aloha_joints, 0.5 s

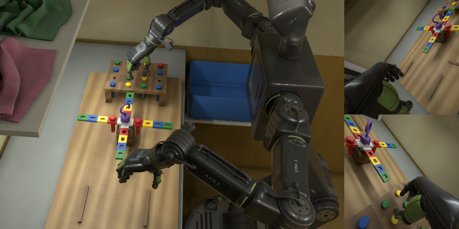R joints 101 63 -107 112 74 -48 30, 498 -235 135, 1 0 -100, 90 43 1, 22, tips 15 21 124, 15 73 126, 6 43 74, -10 40 66, -21 39 60. L joints 97 84 -82 113 93 -67 4, 437 354 231, 0 2 -100, -90 44 1, 66, tips 15 -6 124, 21 -87 125, 4 -87 125, -13 -87 121, -27 -87 110. Torso joints 430. Base. Camera 388 1103 1161, -2 -74 -67, -100 -3 6
[1.688, 1.472, -1.425, 1.975, 1.630, -1.168, 0.066, 0.69, 0.015, -0.006, 0.124, 0.021, -0.087, 0.125, 0.004, -0.087, 0.125, -0.013, -0.087, 0.121, -0.027, -0.087, 0.110, 1.756, 1.108, -1.860, 1.951, 1.291, -0.833, 0.520, 0.23, 0.015, 0.021, 0.124, 0.015, 0.073, 0.126, 0.006, 0.043, 0.074, -0.010, 0.040, 0.066, -0.021, 0.039, 0.060, 0.430, 0.000, 0.000, 0.000]

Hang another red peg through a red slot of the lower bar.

[1.686, 1.470, -1.427, 1.973, 1.628, -1.165, 0.066, 0.69, 0.015, -0.006, 0.125, 0.021, -0.087, 0.125, 0.004, -0.087, 0.125, -0.013, -0.087, 0.121, -0.027, -0.090, 0.109, 1.736, 1.268, -1.910, 2.041, 1.010, -0.943, 0.950, 0.23, 0.015, 0.021, 0.124, 0.015, 0.073, 0.125, 0.006, 0.044, 0.074, -0.010, 0.040, 0.066, -0.021, 0.039, 0.059, 0.431, 0.000, 0.000, 0.000]
